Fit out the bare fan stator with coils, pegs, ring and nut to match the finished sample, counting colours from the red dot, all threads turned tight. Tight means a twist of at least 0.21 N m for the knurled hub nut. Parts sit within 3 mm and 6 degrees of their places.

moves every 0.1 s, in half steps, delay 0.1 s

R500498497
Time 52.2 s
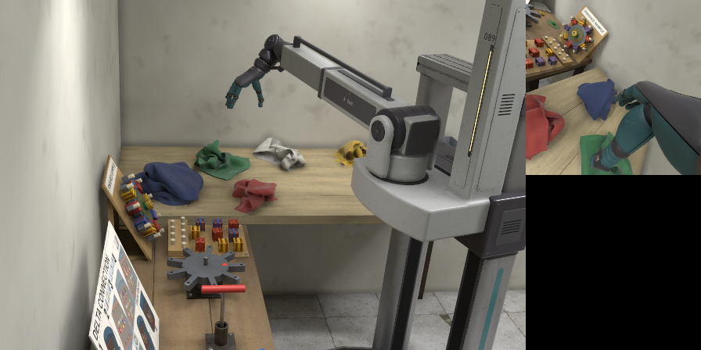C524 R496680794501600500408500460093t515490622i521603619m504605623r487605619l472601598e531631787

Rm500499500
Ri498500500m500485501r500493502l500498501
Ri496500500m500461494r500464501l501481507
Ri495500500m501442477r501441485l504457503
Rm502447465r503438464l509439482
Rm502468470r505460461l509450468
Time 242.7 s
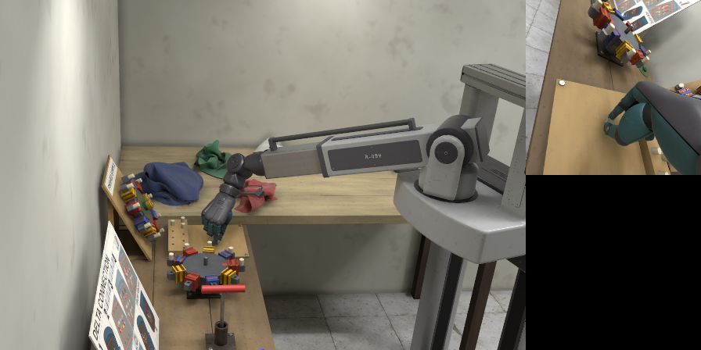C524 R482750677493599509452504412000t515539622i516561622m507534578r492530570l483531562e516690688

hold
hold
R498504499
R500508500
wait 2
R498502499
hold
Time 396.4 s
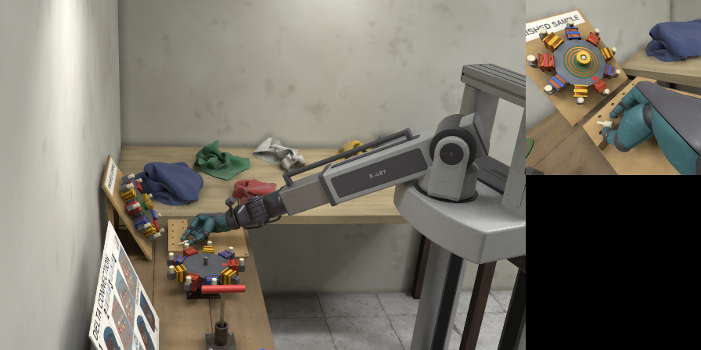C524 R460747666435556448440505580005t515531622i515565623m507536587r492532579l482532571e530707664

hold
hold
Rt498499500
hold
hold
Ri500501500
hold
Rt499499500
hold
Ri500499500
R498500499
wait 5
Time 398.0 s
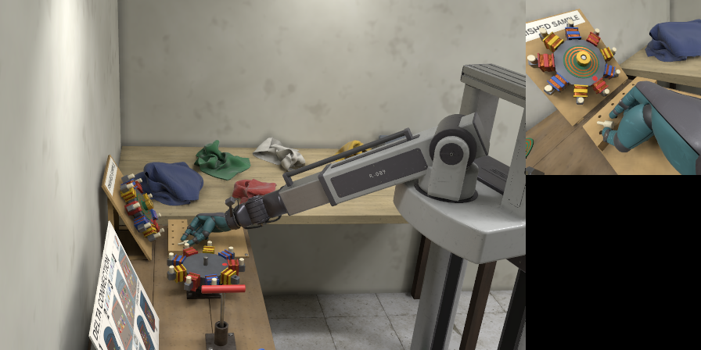C524 R460747666435556448440505580005t515530622i515565623m507536587r492532579l482532571e530707664

hold
hold
hold
Rt500500501
hold
hold
hold
hold
Rt500499500
hold
Rt500499499
hold
hold
hold
hold
hold
hold
hold
Rt500501500
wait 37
R500500500
hold
hold
hold
hold
hold
hold
hold
hold
hold
hold
hold
hold
hold
hold
hold
hold
hold
hold
hold
hold
hold
hold
Rt500498500i499502500
R498498499t500496500i499503500
R500498497
Ri500502500
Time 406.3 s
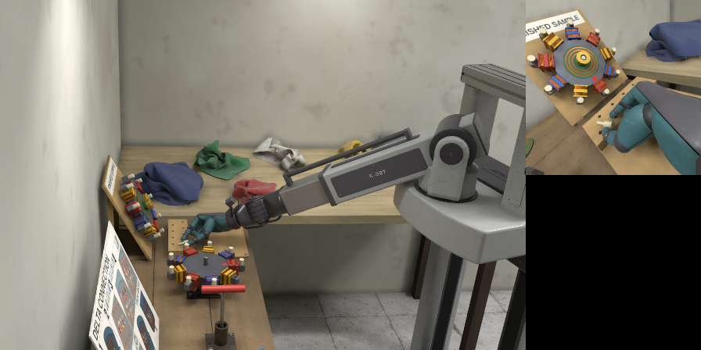C524 R460746666435556448440505580008t515529622i515567623m507536587r492532579l482532571e531707664

R500500497
hold
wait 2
R498502499t501502500
R498504499i500498500
R498504499t500502500
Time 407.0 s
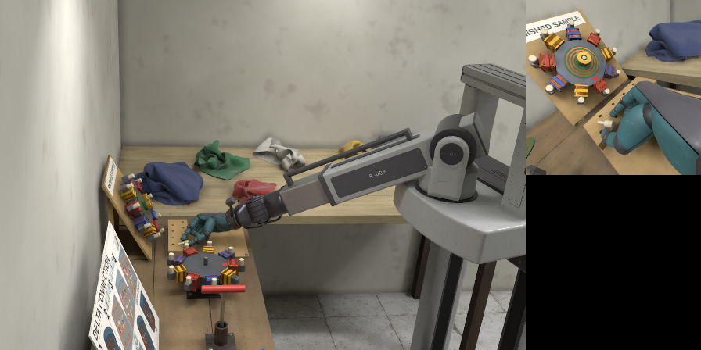C524 R460747666435556448440505580008t515528622i515568623m507536587r492532579l482532571e531707664

hold
Rt500503500m500500499r500499499l501500499
Rt500505499i500497499m500499496r500499496l501500497
Rm500498496l501499496
R498502499t500504499i500497499m500498496r500499496l501499496
Ri500498500m500498496r500499496l501499496
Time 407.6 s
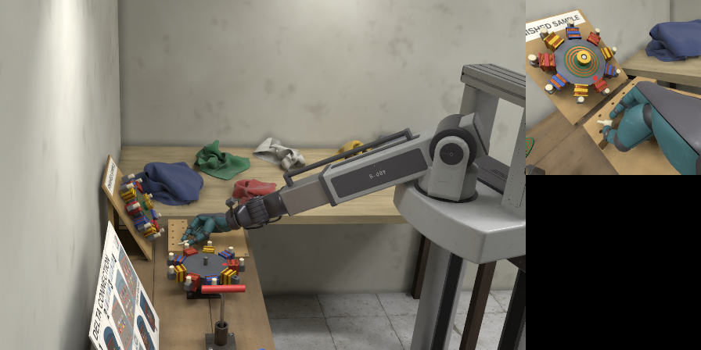C524 R460747666435556448440504580000t515534621i516564622m507535583r492531575l482531567e531707664

Rm500498496r500499496
R498502499m500499496r500499496l501500497
Ri500499500m500500497r500499496
Rt500501500i500499500m500500497r500499496l501500498
Rr500500497
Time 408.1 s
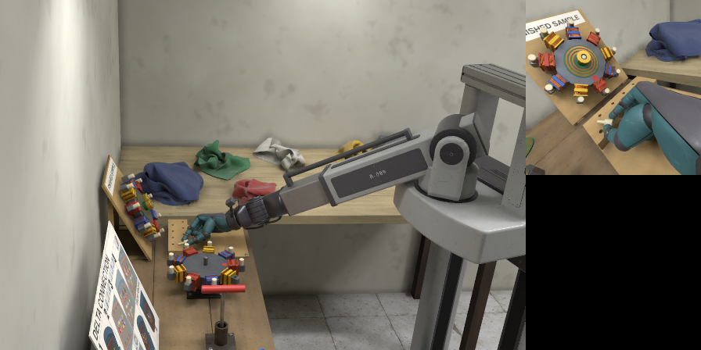C524 R460747666435556448440504580000t515535620i516563622m507533578r492529570l483531562e531707664

Rt500502500i500498500
Rt500504500i500496499m500500499r500500498
hold
Rt500504499i500496499
Rt500503499
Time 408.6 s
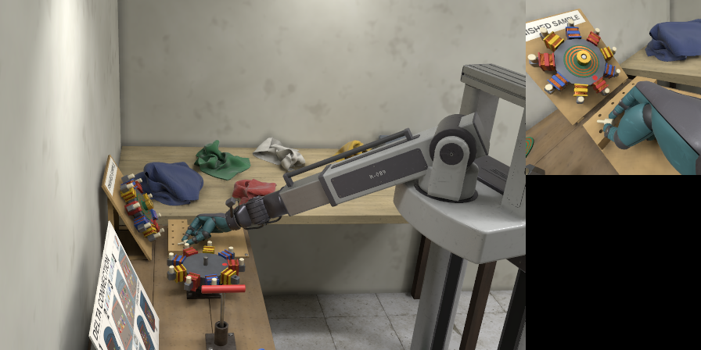C524 R461747666435556448440504580000t515537621i516561622m507533576r492529569l483531561e531708664

Ri500498500m500500501r499500499l500501501
Rr499500500l500501502
hold
hold
Ri501496499m500500501l501500502
hold
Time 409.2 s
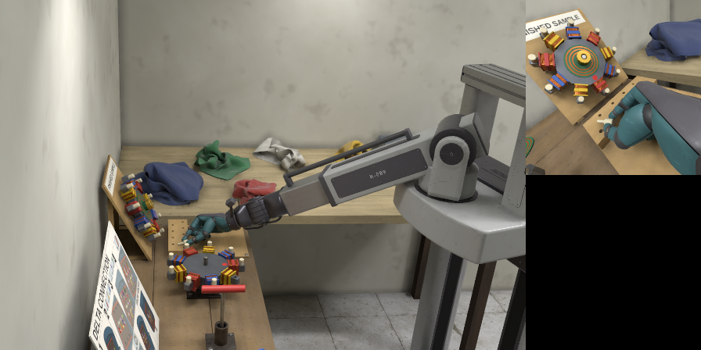C524 R461747666435556448440504580000t516537621i516561622m507533577r492529570l483531562e531708664

hold
hold
hold
R498498499
R498496499
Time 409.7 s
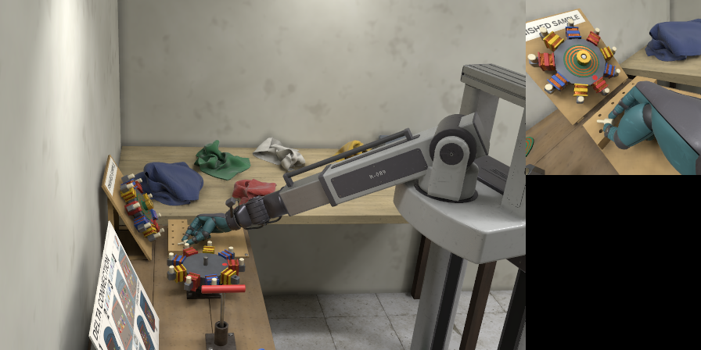C524 R461747666435556448440505580000t516537621i516561622m507533578r492529570l483531563e531707664

R498494499
R497492500
R497490500t501504499i500498499r500500499
R498490499
hold
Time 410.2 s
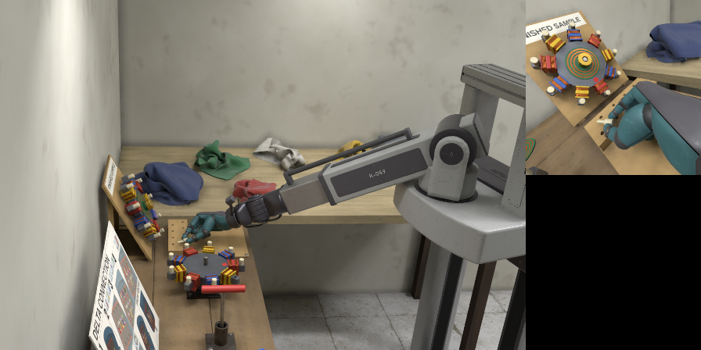C524 R460745666435556448440505580000t515537621i516561622m507533578r492529570l483531563e531705664

R500498500
hold
hold
hold
R497498500500492500500
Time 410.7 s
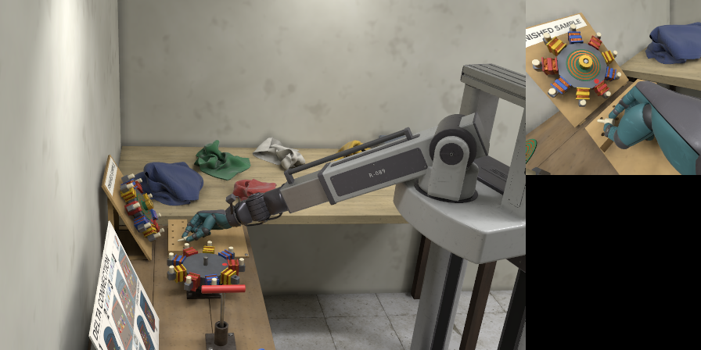C524 R461744666435556448440505580000t515537621i516562622m507533578r492529571l483531563e531705664

R496496499501484498500
R494494500503474497500
R496494499504468493500
R494492500503464490500
R493492499504464485500
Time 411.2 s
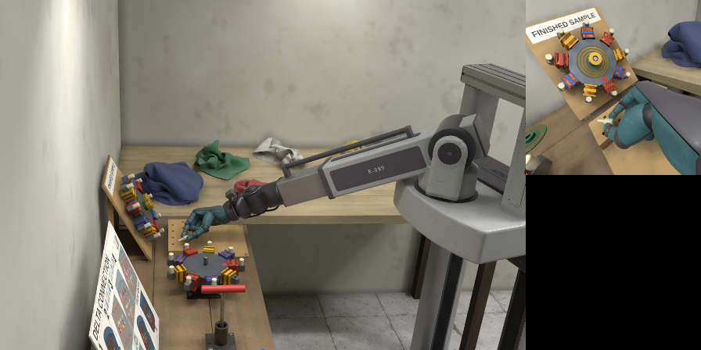C524 R460743666452559436423506564000t515537621i516562622m507533578r492529571l483531563e527702673

R491492498506466481500
R493492496505468478500
R491492495508470475500
R491492495511472475500
R491492492513474472500
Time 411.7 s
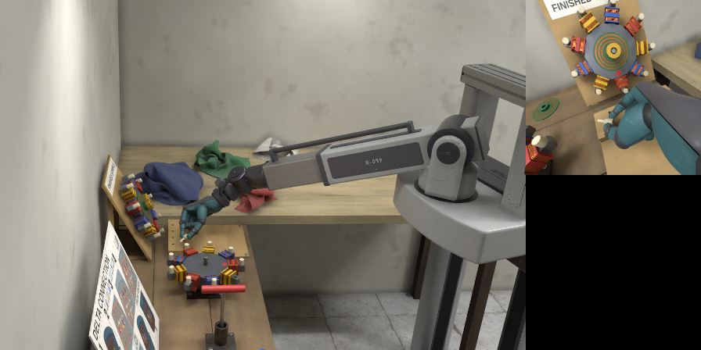C524 R460741665484570430411520541000t515537621i516562622m507533578r492529571l483531563e515694681

R491492492515478470500
R491494492517482470500
R491494492519484469500
R491494489521486468500
R492496491523490470500
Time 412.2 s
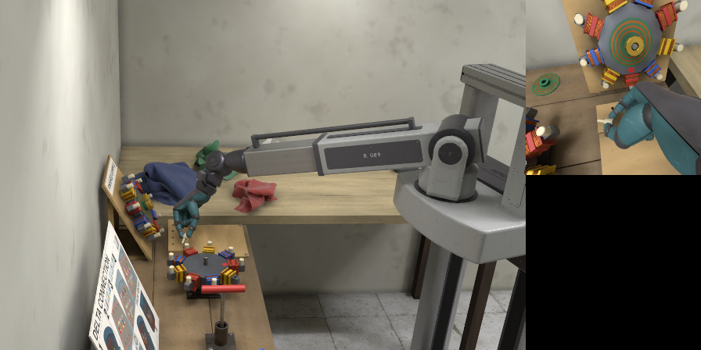C524 R459740664516580442414539531000t515537621i516562622m507533578r492529571l483531563e499683678

R493496489526494472500
R493496489529496472500t501505499i500496500
R493496486530498473500m500500499r500500498l501500500
R493498489531500476500
R493498489532504480500i501495499r500500497
